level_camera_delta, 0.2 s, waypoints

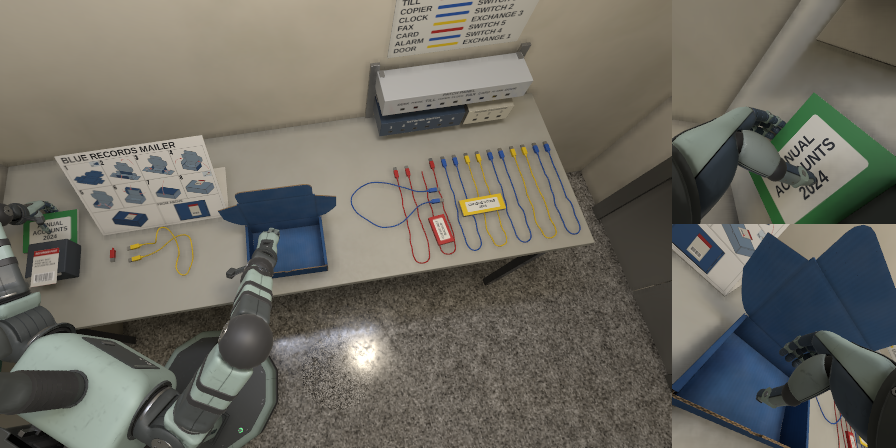R -200 1096 336, 1 100 7, 2 -7 100, 55, tips 13 6 105, 18 73 106, 3 74 105, -10 74 102. L -946 1196 464, 4 98 -22, 17 -22 -96, 72, tips 13 2 105, 18 -82 105, 3 -83 105, -10 -82 102. Base. Camera 2084, 0 94 35, 100 0 0

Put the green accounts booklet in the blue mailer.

R500500500500500500499t500500500i500500500m500499500r500501500 L501487495499499500485t500500500i500504501m500505500r500502501 B500501500
